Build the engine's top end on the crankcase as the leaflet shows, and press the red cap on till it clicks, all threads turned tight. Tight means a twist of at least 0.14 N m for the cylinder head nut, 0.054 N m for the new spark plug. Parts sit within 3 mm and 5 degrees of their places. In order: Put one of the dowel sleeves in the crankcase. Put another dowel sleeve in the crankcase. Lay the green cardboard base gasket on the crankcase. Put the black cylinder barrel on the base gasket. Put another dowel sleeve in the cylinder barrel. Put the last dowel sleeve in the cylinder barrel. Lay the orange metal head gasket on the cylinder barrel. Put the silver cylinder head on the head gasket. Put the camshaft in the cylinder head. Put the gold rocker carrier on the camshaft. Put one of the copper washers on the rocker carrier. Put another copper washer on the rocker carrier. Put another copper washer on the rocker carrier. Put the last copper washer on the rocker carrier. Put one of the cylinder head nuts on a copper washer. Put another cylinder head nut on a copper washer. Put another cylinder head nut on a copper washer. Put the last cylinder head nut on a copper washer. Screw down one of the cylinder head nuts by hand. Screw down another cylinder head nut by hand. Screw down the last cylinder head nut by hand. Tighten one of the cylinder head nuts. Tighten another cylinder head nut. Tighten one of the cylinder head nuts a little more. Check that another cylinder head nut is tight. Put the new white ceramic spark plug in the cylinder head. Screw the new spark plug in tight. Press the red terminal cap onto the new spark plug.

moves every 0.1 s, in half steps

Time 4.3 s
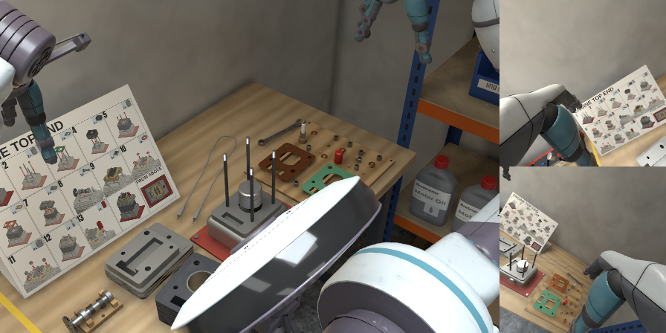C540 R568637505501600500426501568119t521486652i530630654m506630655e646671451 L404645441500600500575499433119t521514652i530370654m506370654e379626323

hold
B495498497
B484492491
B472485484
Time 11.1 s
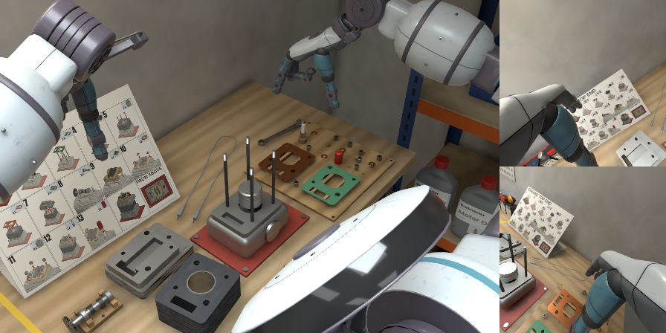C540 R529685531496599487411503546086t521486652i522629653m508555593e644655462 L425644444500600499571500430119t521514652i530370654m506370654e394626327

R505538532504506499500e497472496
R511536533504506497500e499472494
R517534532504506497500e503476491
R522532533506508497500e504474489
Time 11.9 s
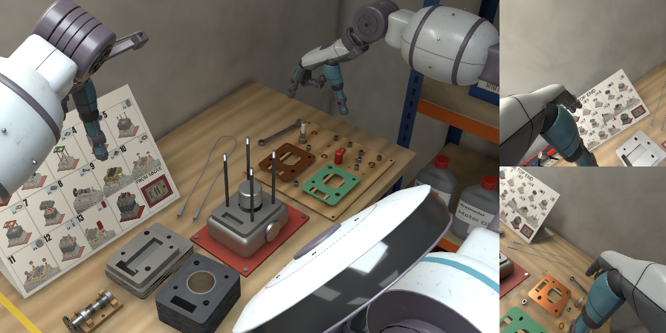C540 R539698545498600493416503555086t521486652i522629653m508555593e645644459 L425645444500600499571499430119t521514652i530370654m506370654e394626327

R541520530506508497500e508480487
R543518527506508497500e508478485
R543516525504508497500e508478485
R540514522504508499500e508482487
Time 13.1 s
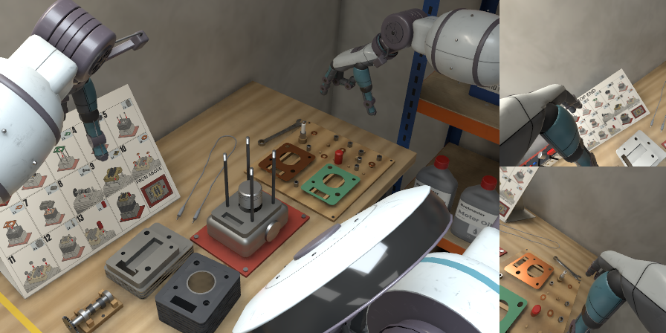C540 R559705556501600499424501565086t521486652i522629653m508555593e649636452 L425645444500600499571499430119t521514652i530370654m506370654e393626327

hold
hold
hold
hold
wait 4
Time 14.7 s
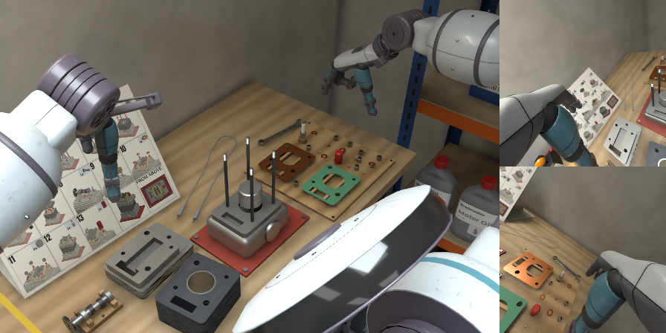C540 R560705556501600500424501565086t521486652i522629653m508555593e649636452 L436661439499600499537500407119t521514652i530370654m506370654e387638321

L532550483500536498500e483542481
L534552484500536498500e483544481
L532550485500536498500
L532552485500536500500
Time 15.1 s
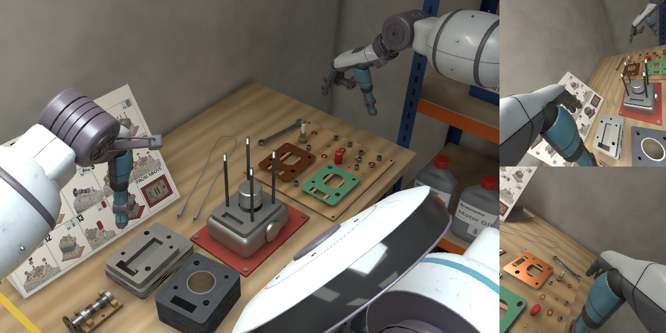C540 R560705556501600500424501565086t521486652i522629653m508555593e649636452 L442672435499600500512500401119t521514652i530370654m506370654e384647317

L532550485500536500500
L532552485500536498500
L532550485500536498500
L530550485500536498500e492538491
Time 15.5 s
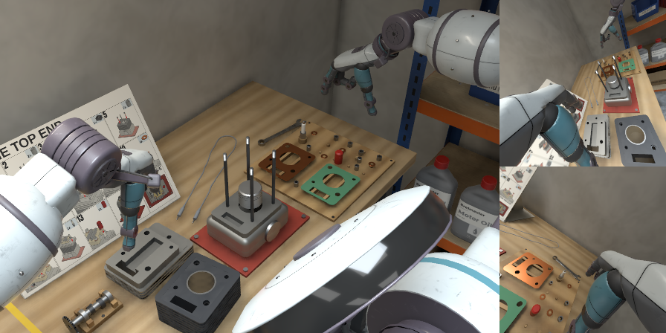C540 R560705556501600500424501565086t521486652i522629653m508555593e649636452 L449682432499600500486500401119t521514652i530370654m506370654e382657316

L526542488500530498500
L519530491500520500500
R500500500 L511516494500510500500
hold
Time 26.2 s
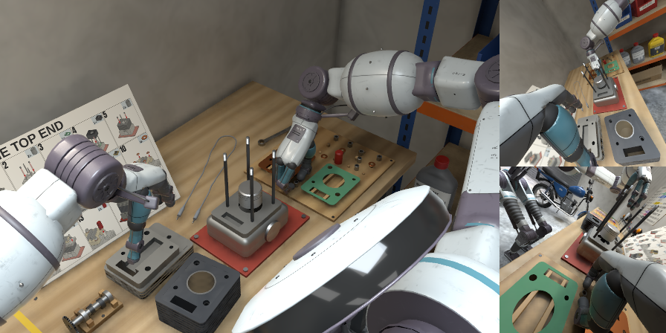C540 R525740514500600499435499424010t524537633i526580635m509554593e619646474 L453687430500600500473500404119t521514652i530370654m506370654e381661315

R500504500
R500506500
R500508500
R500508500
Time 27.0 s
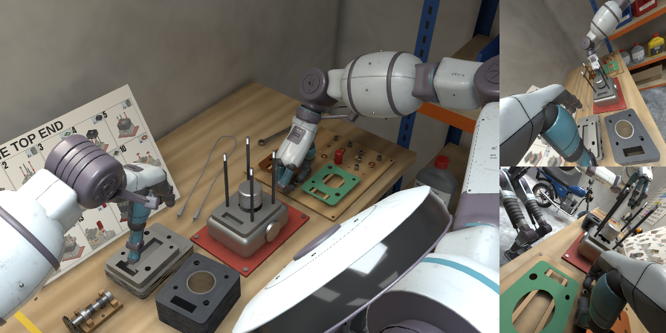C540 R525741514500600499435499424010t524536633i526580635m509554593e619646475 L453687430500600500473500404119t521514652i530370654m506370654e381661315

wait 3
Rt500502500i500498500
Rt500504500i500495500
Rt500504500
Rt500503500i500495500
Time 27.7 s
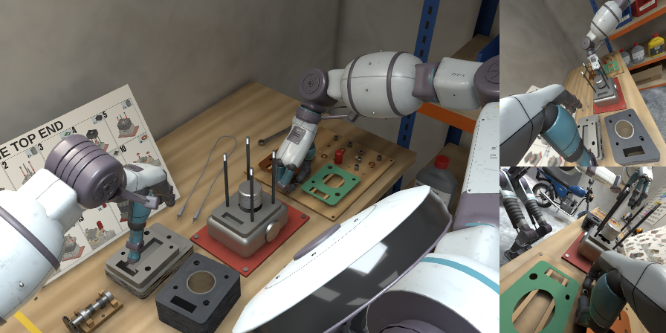C540 R525741514500600498435499424005t524540633i526576635m509554593e619646475 L453687430500600500473500404119t521514652i530370654m506370654e381661315

Rt500503500i500495500
hold
Rt500503500i500496500
Rt500499500i500499500
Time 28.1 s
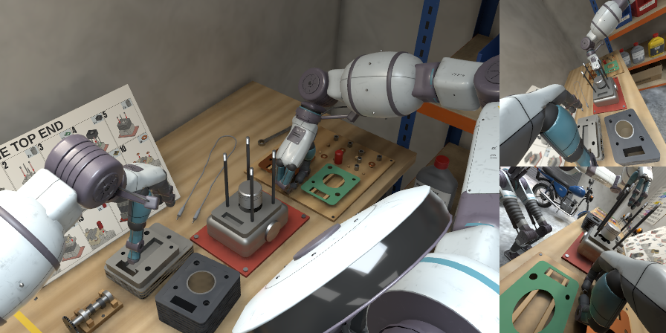C540 R525741514500600499435499424000t524542633i527571635m509554593e619646475 L453687430500600500473500404119t521514652i530370654m506370654e381661315

Rt500501499i500498499m500500497
Rt501502498m500499496
Rt501504499i501497499
Rm500500496
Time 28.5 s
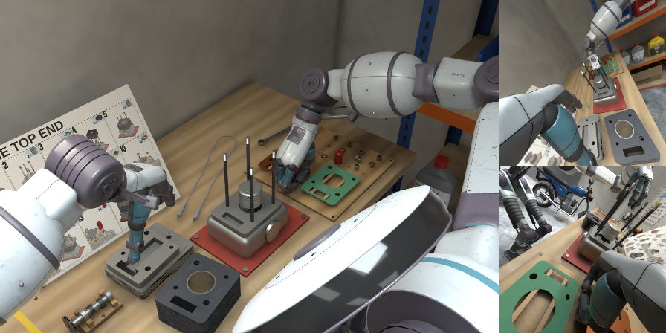C540 R525741514500600499435499424000t524542633i527571635m509554589e619646475 L453687430500600500473500404119t521514652i530370654m506370654e381661315

Rm500500496
Rt500503499i500497499m500500496
Rm500500496
R500500500i500496499m500500496
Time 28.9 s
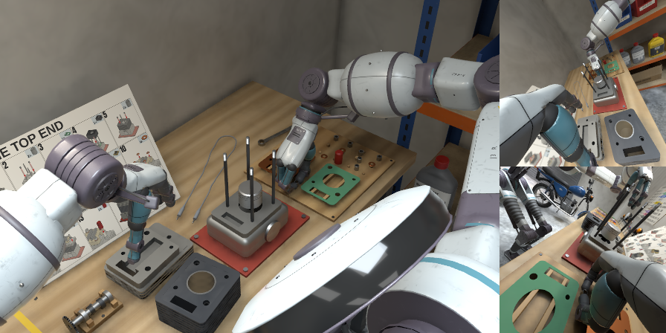C540 R525741514500600499435499424000t524542633i527570635m509554584e619646475 L453687430500600500473500404119t521514652i530370654m506370654e381661315

R500496500
R500486500m500501498
R500472500
R498454498500504500500
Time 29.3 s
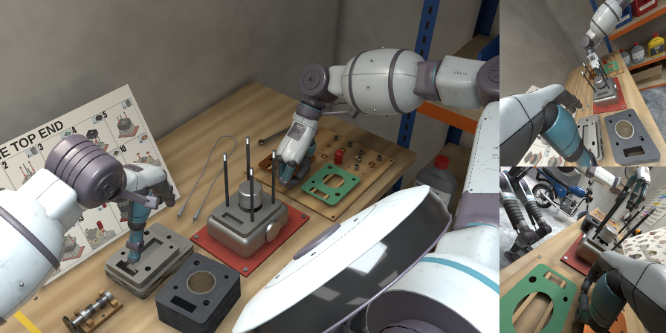C540 R525737514500600498435499424000t524542633i527570636m509555581e620646474 L453687430500600500473500404119t521514652i530370654m506370654e381661315

R491430493500510500500
R484408488500518500500
R479392483500522500500e528466475
R474388480500526500500
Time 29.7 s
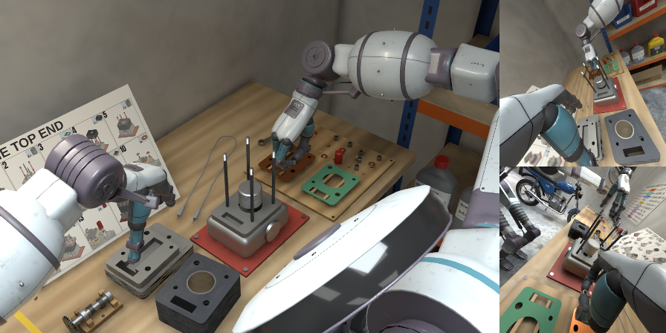C540 R522718512500600499426499433000t524542633i527570636m509555581e625641470 L453687430500600500473500404119t521514652i530370654m506370654e381661315

R472386480500528500500
R472390480500528500500
R470394479500530500500
R467402475498532500500e510456476
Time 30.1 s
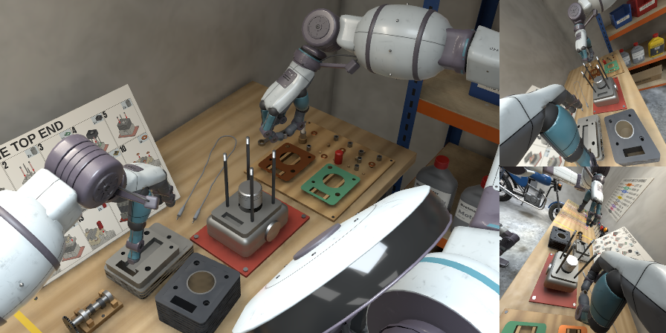C540 R516695508501600499413500451000t524542633i527570636m509555581e629634465 L453687430500600500473500404119t521514652i530370654m506370654e381661315

R465412473498536500500
R465424473500538500500
R461432472500540500500
R461442472500540500500
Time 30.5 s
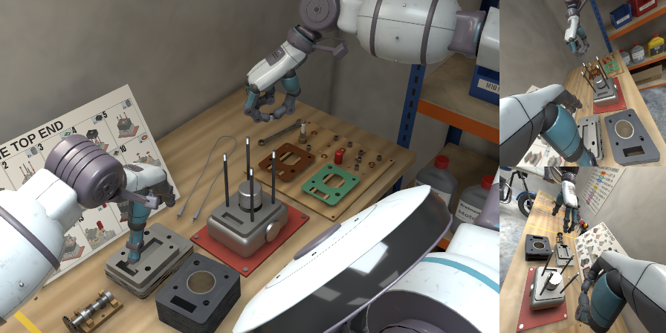C540 R508680502501600499403501476000t524542633i527570636m509555581e630624460 L453687430500600500473500404119t521514652i530370654m506370654e381661315

R461466472500540500500e497444468
R461490472500540500500e492442467
R461508472500540502500e486440466
R463518474502538502500
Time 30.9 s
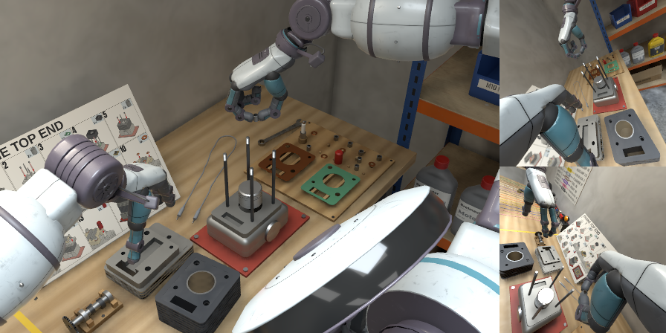C540 R500678496501600499400501505000t524542633i527570636m509555581e628611453 L453687430500600500473500404119t521514652i530370654m506370654e381661315

R470526477502530502500
R477530484500522500500
R488530492
R496524499
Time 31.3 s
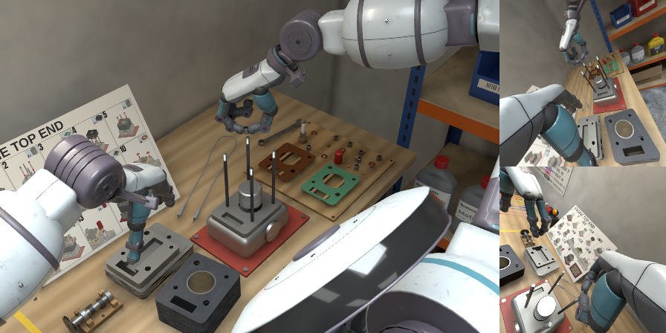C540 R496683493501600499402501518000t524542633i527570636m509555581e623602449 L453687430500600500473500404119t521514652i530370654m506370654e381661315

hold
R502504502
hold
hold
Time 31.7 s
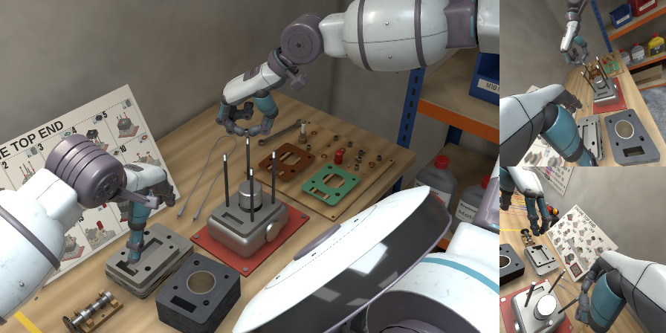C540 R496684493501600499402501518000t524542633i527570636m509555581e623603450 L453687430500600500473500404119t521514652i530370654m506370654e381661315

hold
hold
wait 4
R502500500502502500500
R502502500
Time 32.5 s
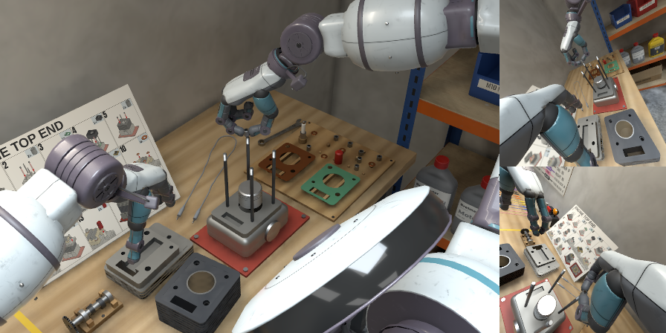C540 R496684494501600499402501518000t524542633i527570636m509555581e623603449 L453687430500600500473500404119t521514652i530370654m506370654e381662315

R502504498
R500506500
R500506500
R500506500
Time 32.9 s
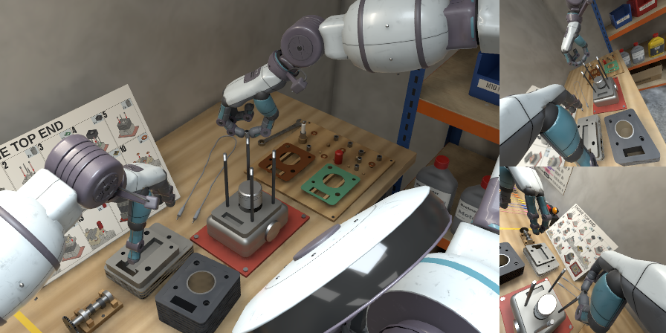C540 R497685493501600500402501519000t524542633i527570636m509555581e623603449 L453687430500600500473500404119t521514652i530370654m506370654e381662315

R500506500
R500506500
R500506500
R500506500
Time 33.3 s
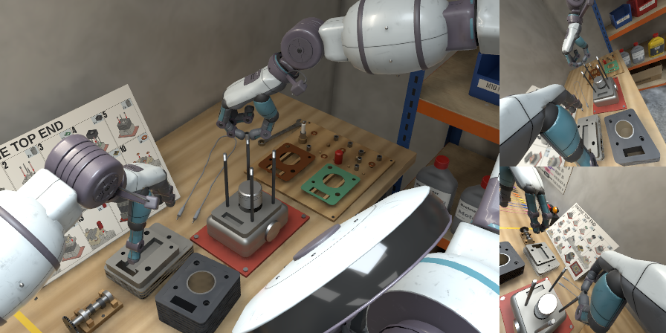C540 R497687493501600500402501519000t524542633i527570636m509555581e623603450 L453687430500600500473500404119t521514652i530370654m506370654e381662315

R500506500
R500506500
R500506500
R500506500
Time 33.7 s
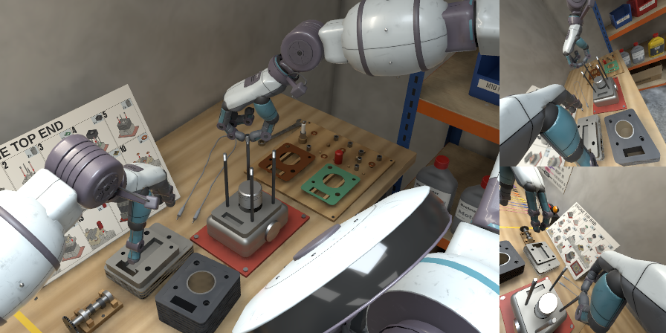C540 R497688493501600500402501519000t524542633i527570636m509555581e623603450 L453687430500600500473500404119t521514652i530370654m506370654e381662315

Rt501503499i501496497m500500499e497492496
hold
hold
hold
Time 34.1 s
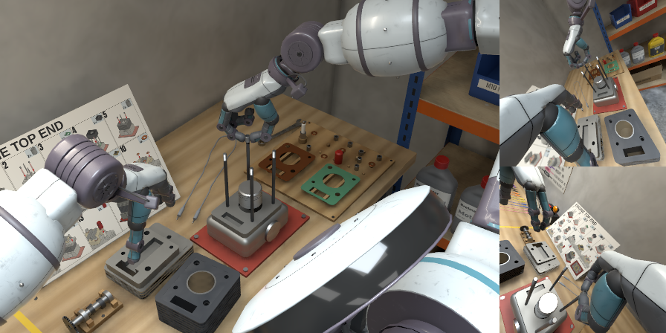C540 R497688493501600500402501519000t524542633i527569635m509555581e623602450 L453687430500600500473500404119t521514652i530370654m506370654e381661315

R500508502492500501500
R500516502482500503500
R501526506473500507500
R501532506467500508500
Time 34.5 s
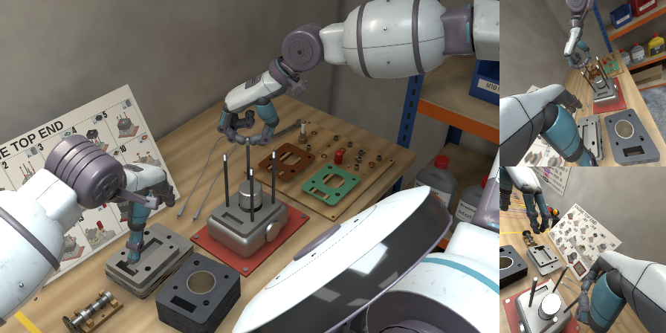C540 R497690493500600492402501519000t524542633i527569635m509555581e624610454 L453687430500600500473500404119t521514652i530370654m506370654e381661315

R501536506465500508500
R501536506466502506500e509580543
R503544506472502505500e510578537
R503556506482500503500
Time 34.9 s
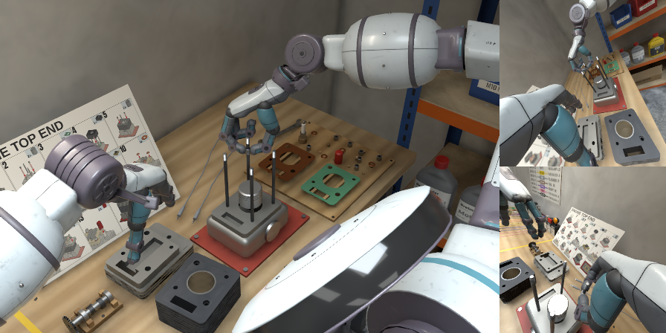C540 R497698493495594467402501519000t525542633i527569635m509555581e626625463 L453687430500600500473500404119t521514652i530370654m506370654e381661315

R503568504490500504500
R500574500i500498499
R500576500500500500500i500497499m500500501
R502572500
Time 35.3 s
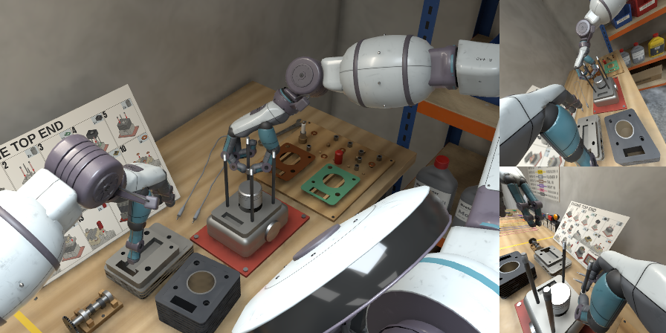C540 R497713493494593463402501519000t525542633i527570635m509555581e626633467 L453687430500600500473500404119t521514652i530370654m506370654e381661315

R500560500
R500544500e495510507
R500524500e496500503
Rt499502500i500498499
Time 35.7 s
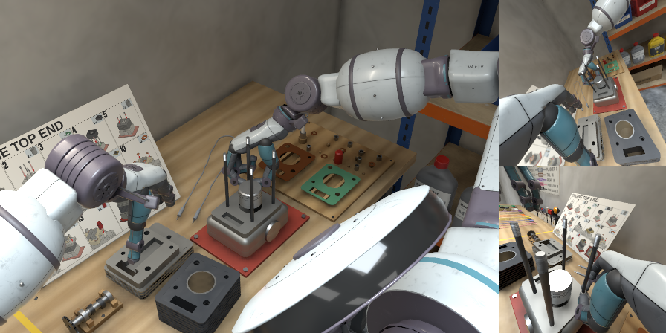C540 R497723493494593463402501519000t525542633i527570635m509555581e624636469 L453687430500600500473500404119t521514652i530370654m506370654e381661315

Rm500500502
hold
Rt500502499m500500503
R500504502
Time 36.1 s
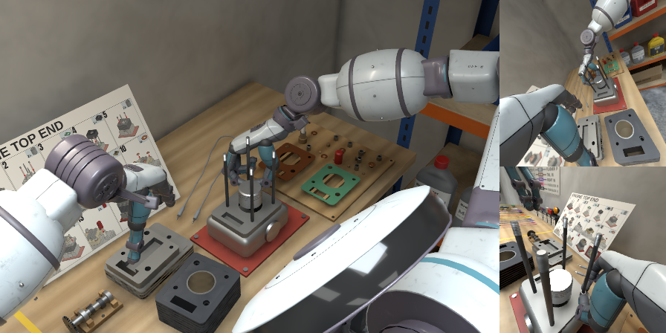C540 R497723493494593463402501519000t524542634i527570635m509555583e624636469 L453687430500600500473500404119t521514652i530370654m506370654e381661315

R500506502
R502508500
R500500500
hold
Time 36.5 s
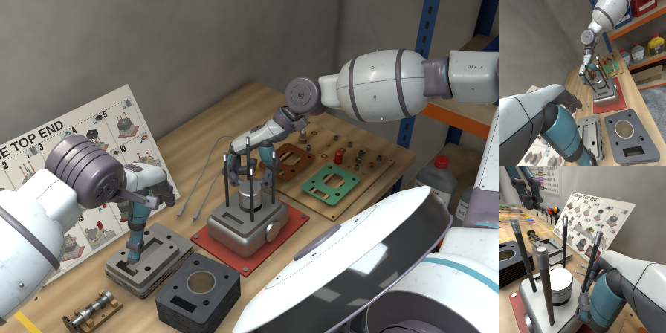C540 R497723493494593463402501519000t524543633i527570635m509555585e624636469 L453687430500600500473500404119t521514652i530370654m506370654e381661315

hold
hold
hold
hold
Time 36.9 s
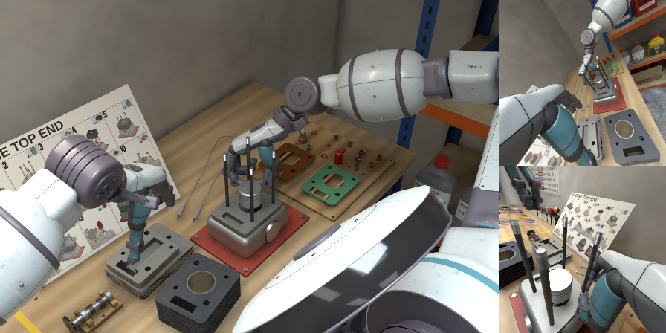C540 R497723493494593463402501519000t524542633i527570635m509555585e624636469 L453687430500600500473500404119t521514652i530370654m506370654e381661315

Rt500501500i500499500
Rt500501500
Rt500499500i500501500
hold
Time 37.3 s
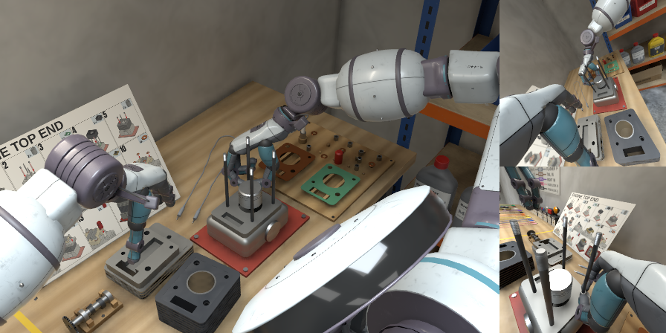C540 R497723493494593463402501519001t524542633i527571635m509555585e624636469 L453687430500600500473500404119t521514652i530370654m506370654e381661315

Rt500498500i500501500
Rt500498500i500501500
Rt500495500i499505499
Rt500492501i499508500m500500503
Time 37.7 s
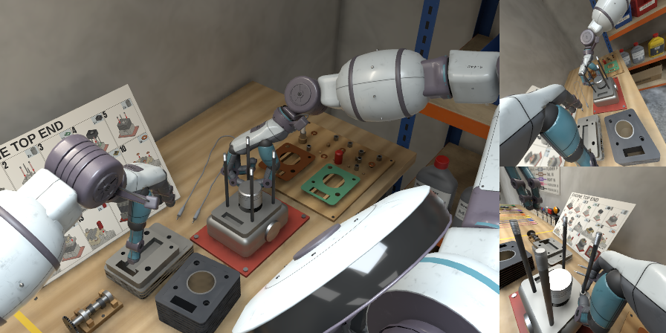C540 R497723493494593463402501519006t524539633i527574635m509555585e624636469 L453687430500600500473500404119t521514652i530370654m506370654e381661315

Rt500492501m500499506
Rt500495500m500500506
Rm500500505
hold
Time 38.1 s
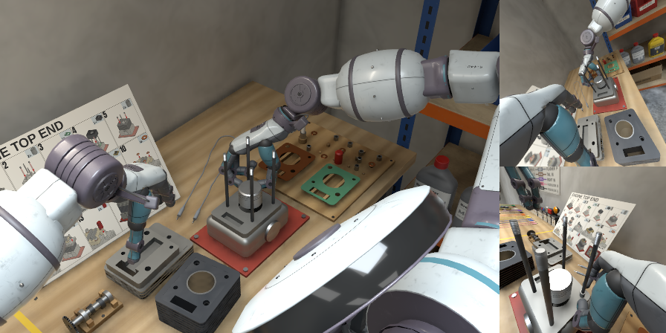C540 R497723493494593463402501519014t524533633i526580635m509554592e624636469 L453687430500600500473500404119t521514652i530370654m506370654e381661315

Rt500502500
hold
Rt500502500
R500496502t500502500
R501484506t500501500
R504464513t500501500
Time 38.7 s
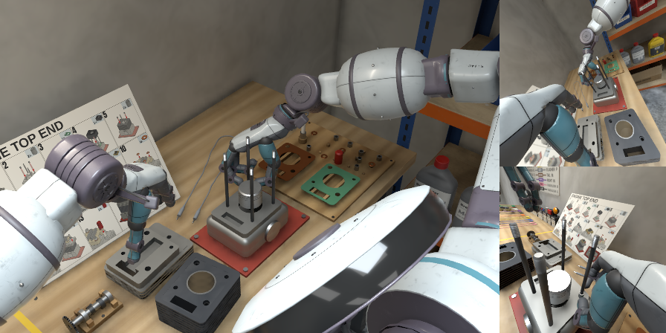C540 R497721494494593463402501519011t524535633i526580635m509554592e624636469 L453687430500600500473500404119t521514652i530370654m506370654e381661315

R506436525t500501500
R508414533498500500500t500501500
R505402532e507496495
R504396524
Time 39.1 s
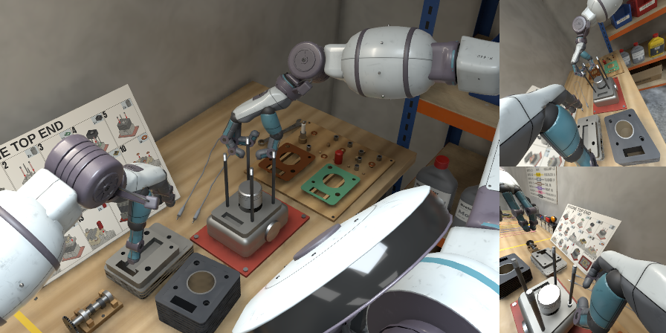C540 R498703500494592463402501519011t524536633i526580635m509554593e626634467 L453687430500600500473500404119t521514652i530370654m506370654e381661315

R504394512
R507400505502502500500
R519422505504510499500
R536452512508520499500e539476465
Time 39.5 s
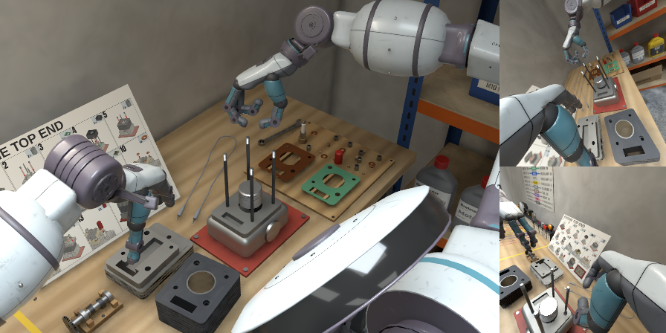C540 R501685502492593465403501524010t524536633i526580635m509554593e629630464 L452687430500600500473500404119t521514652i530370654m506370654e381661315

R554488517510528496500e554486459
R565512524512532496500e562504459
R573536526509530494500e567524463
R580548531509528492500e563526463
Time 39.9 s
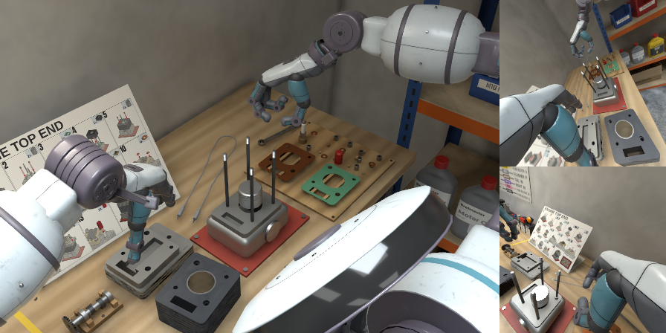C540 R514689507488596474410501544010t524536633i526580635m509554593e641631456 L453687430500600500473500404119t521514652i530370654m506370654e381661315

R583556533509528490500e555518463
R580556531509530490500e546498458
R582558531509530490500
R584560533511530490500
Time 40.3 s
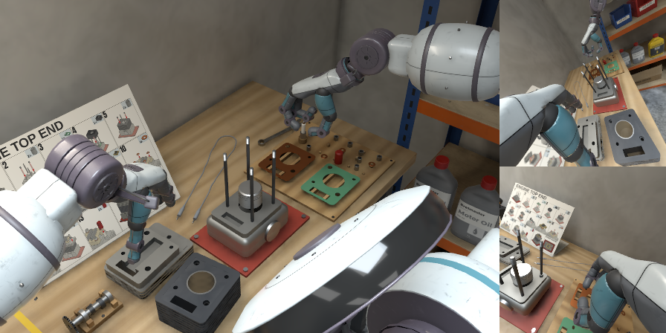C540 R531701514488598481422503562010t524536633i526580635m509554593e652633448 L453687430500600500473500404119t521514652i530370654m506370654e381662315

R585560535511528490500
R584560533511528490500
R584562533511530490500
R583562533511530490500
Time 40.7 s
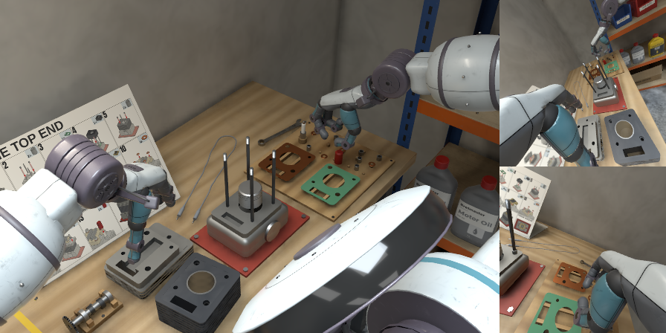C540 R549713521491599490437502577010t524536633i526580635m509554593e654623439 L453687430500600500473500404119t521514652i530370654m506370654e381662315

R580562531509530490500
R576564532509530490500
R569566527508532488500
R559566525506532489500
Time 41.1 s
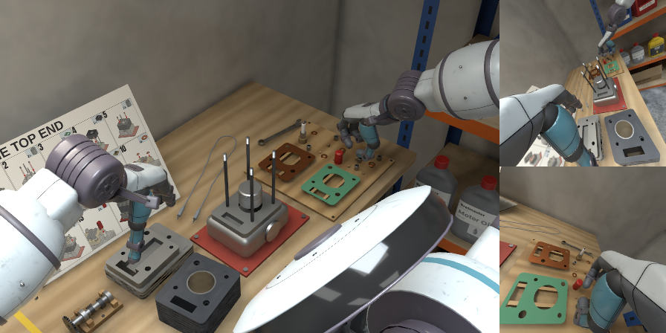C540 R564726528496600497456501590010t524536633i526580635m509554593e646610437 L453687430499600500473500404119t521514652i530370654m506370654e381661315

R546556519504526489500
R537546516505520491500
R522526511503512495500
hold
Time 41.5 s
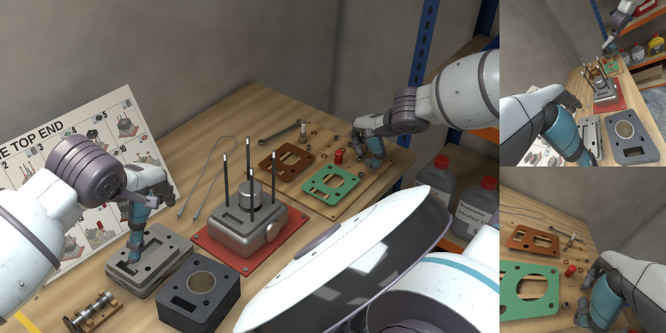C540 R571734531500600499467501594010t524536633i526580635m509554593e644611440 L453687431499600500473500404119t521514652i530370654m506370654e381661315

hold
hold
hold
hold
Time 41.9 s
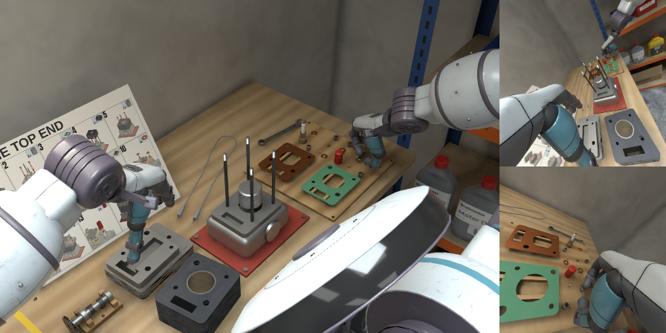C540 R570734531500600499467501594010t524536633i526580635m509554593e644611440 L453687430500600500473500404119t521514652i530370654m506370654e381661315

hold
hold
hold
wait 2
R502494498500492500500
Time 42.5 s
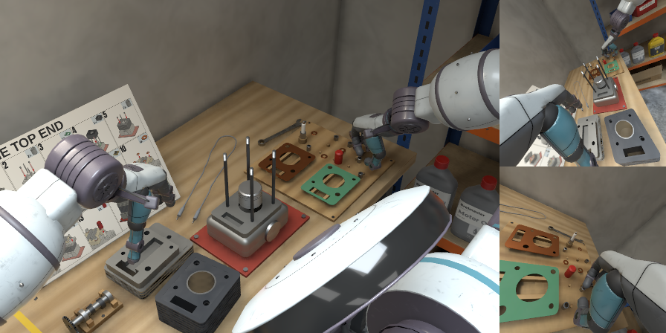C540 R571734531500600499466501594010t524536633i526580635m509554593e644611440 L453687430500600500473500404119t521514652i530370654m506370654e381661315

R501490494500482500500
R500486490500474500500
R498486488500470500500e478468491
R500490490502468500500e522510486
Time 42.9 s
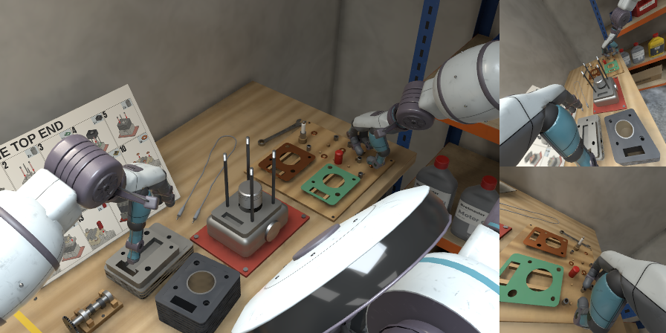C540 R570731529501600500449501586010t524536633i526580635m509554593e639604439 L452687430500600500473500404119t521514652i530370654m506370654e381661315

R502496489500468500500
R506506487500466500500
R502512488500466500500
R500516488500470500500
